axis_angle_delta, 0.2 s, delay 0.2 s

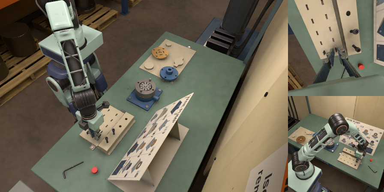R 410 -314 42, 0 0 -100, 100 -2 0, 16. Base. Camera 809 -616 924, -29 55 -78, 86 51 4

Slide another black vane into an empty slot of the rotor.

position: 0.0 0.0 0.0; gripper: 0.0
base: 0.0 0.0 0.0
